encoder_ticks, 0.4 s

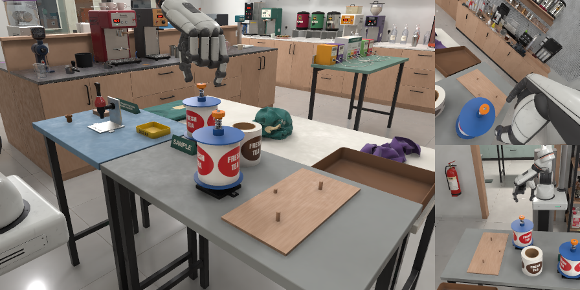R joints 3 2 97 -64 90 61, 568 -155 345, 1 0 -100, 14 -99 0, 44, tips 21 21 176, 22 112 178, 9 62 105, -14 57 94, -30 55 84. Torso joints 571. Camera -44 -753 507, 69 62 -38, 67 -75 0
2083,2075,3151,1317,3071,2739,44,21,21,176,22,112,178,9,62,105,-14,57,94,-30,55,84,571

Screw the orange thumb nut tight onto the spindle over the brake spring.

done
